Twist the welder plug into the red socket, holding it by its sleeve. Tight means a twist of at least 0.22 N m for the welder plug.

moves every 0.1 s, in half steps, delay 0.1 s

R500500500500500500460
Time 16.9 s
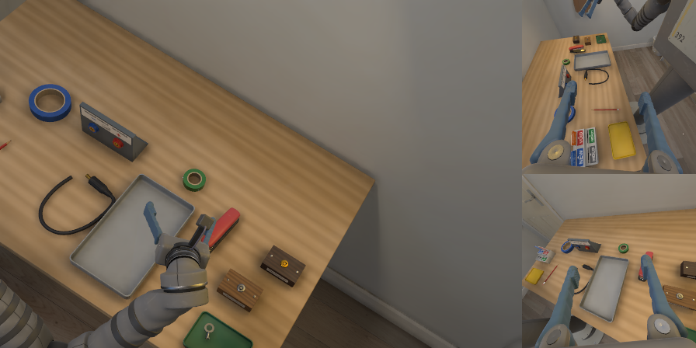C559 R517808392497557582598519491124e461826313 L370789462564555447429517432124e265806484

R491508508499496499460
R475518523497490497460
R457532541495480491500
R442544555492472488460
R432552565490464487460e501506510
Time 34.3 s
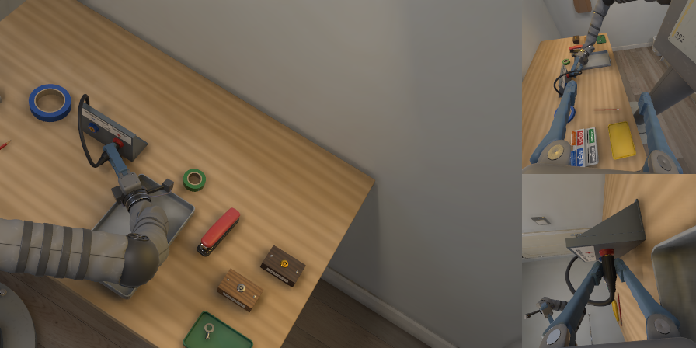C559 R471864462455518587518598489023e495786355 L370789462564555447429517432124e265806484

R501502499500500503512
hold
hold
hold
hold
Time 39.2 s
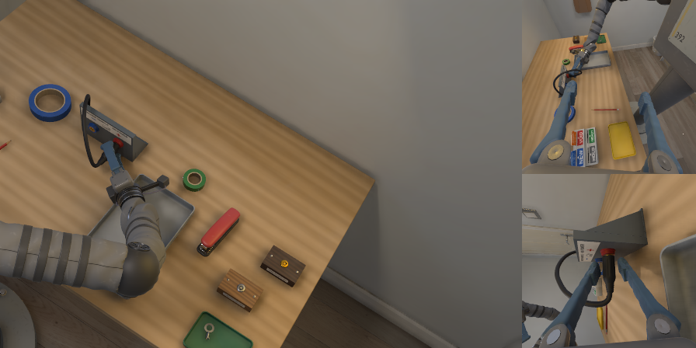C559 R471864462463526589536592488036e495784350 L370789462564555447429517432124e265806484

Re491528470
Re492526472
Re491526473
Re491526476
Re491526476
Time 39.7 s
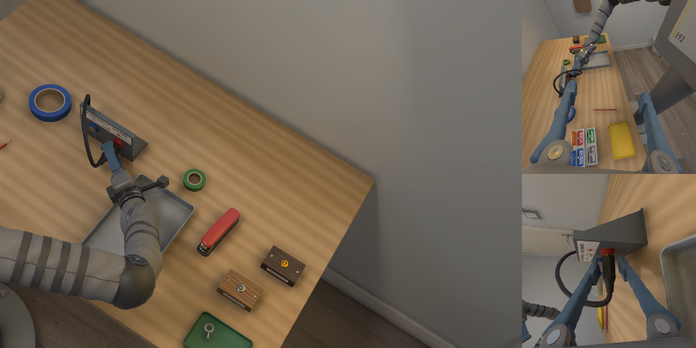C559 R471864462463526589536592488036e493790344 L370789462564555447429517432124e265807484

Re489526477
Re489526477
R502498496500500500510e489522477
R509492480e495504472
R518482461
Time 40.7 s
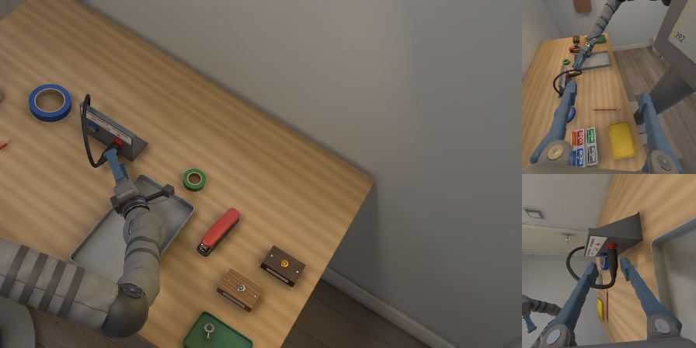C559 R476854447466534588544588483046e491779326 L370789462564555447429517432124e265807484

R501458463492498483500
R498474477495498489500
R498478483496498493500
R498480483496500493500
R498478483496500493500e495466486
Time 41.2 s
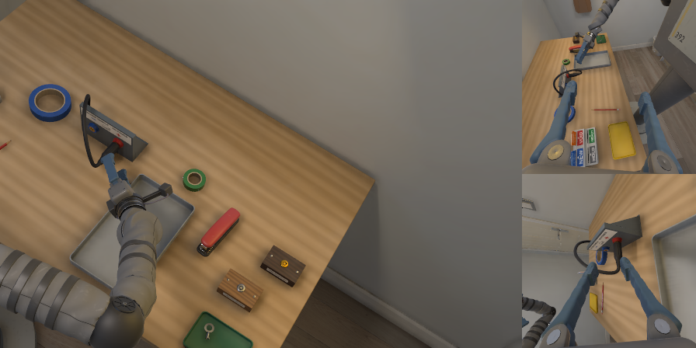C559 R476848441469542586552583478046e490770319 L370789462564555447429517432124e265806484

R498472480493500490500e496448487
R494466476492500488500e495432491
R492468480492498488500
R492478488
hold
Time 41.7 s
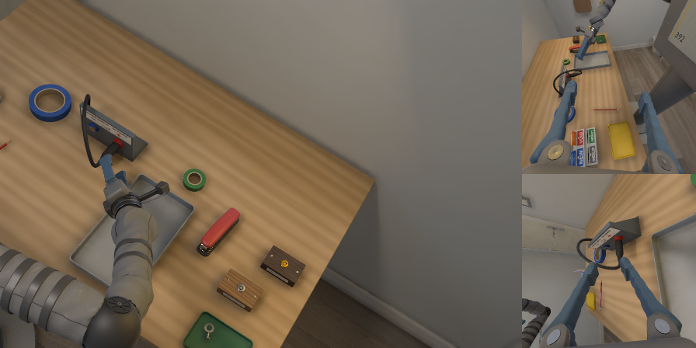C559 R475842437473548583558578474046e489760317 L370789462564555447429517432124e265806484

hold
hold
hold
hold
hold
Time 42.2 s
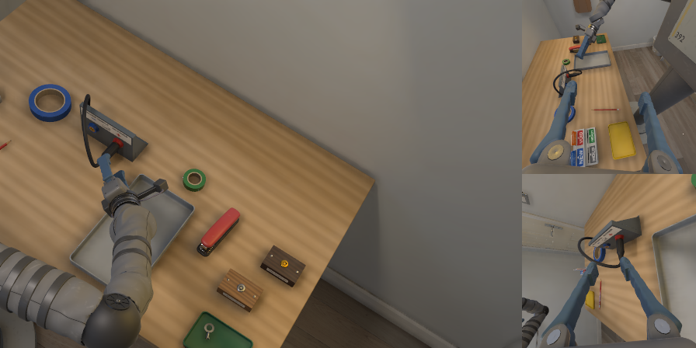C559 R474842437472548583558578475046e489759317 L370789462564555447429517432124e265806484

hold
hold
hold
hold
hold
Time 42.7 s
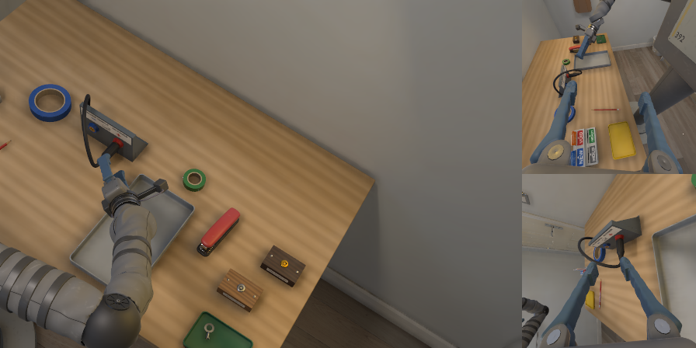C559 R474842437472548583558578475046e489759317 L370789462564555447429517432124e265806484

done
